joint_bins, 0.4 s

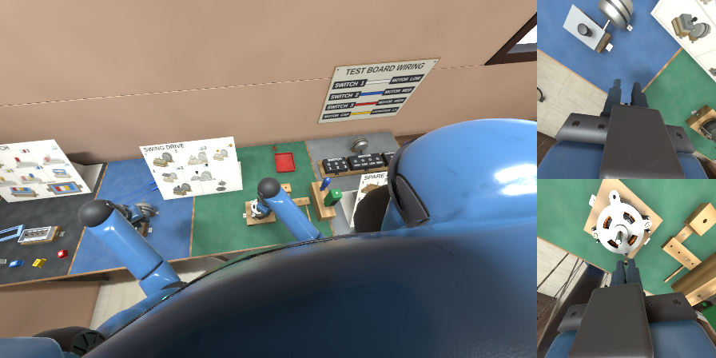R joints -19 -13 123 0 -109 -11, 332 -126 982, 0 0 -100, 50 -87 0, 8. L joints 21 5 116 2 -109 -8, 461 354 1048, 20 5 -98, 21 -98 0, 22. Torso joints 832. Base. Camera 91 -25 1740, 45 -19 -87, -39 -92 0

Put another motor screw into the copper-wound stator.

128 126 117 128 141 128 0 128 128 128 128 128 128 58 128 128 128 128
